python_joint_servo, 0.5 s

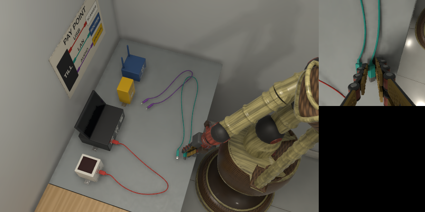R joints -42 -24 26 137 -27 20 -43, 334 214 27, 39 14 -91, -87 -28 -41, 17. Torso joints 67. Camera 234 709 1408, 21 -42 -88, -90 -43 -1
arm.servo_j([-0.728, -0.422, 0.459, 2.387, -0.469, 0.352, -0.747])
arm.gripper.move(0.017)
torso.move(0.067)

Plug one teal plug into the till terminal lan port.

arm.servo_j([-0.631, -0.200, 0.332, 2.266, -0.075, 0.587, -1.197])
